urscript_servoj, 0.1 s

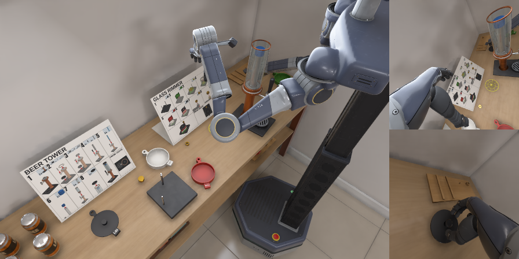R joints 74 29 -89 52 -10 -44 84, 433 -459 52, 0 0 -100, 50 -87 0, 40, tips 15 20 124, 24 74 125, 6 75 125, -10 40 66, -21 39 59. L joints 44 72 -56 96 81 -88 -12, 497 141 532, 0 0 -100, -57 82 0, 96, tips 15 16 120, 21 -110 122, 4 -110 123, -13 -110 120, -28 -109 99. Torso joints 829. Base. Camera 84 941 1196, 32 -57 -76, -87 -50 0
servoj([1.2993, 0.5001, -1.5526, 0.9093, -0.1830, -0.7631, 1.4632]) # right
rq_move(150) # right
set_thumb([0.015, 0.020, 0.124]) # right
set_index([0.024, 0.074, 0.125]) # right
set_middle([0.006, 0.075, 0.125]) # right
set_ring([-0.010, 0.040, 0.066]) # right
set_little([-0.021, 0.039, 0.059]) # right
servoj([0.7763, 1.2604, -0.9825, 1.6842, 1.4172, -1.5319, -0.2018]) # left
rq_move(0) # left
set_thumb([0.015, 0.016, 0.120]) # left
set_index([0.021, -0.110, 0.122]) # left
set_middle([0.004, -0.110, 0.123]) # left
set_ring([-0.013, -0.110, 0.120]) # left
set_little([-0.028, -0.109, 0.099]) # left
set_torso([0.829])
set_base([0.000, 0.000, 0.0000])

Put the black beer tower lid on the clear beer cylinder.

servoj([1.2378, 0.4972, -1.5244, 0.8259, -0.2073, -0.7135, 1.5142]) # right
set_middle([0.006, 0.074, 0.125]) # right
servoj([0.7746, 1.2618, -0.9817, 1.6841, 1.4175, -1.5323, -0.1999]) # left
set_thumb([0.015, 0.017, 0.121]) # left
set_ring([-0.013, -0.111, 0.120]) # left
set_little([-0.029, -0.108, 0.099]) # left
set_base([0.000, 0.000, -0.0003])
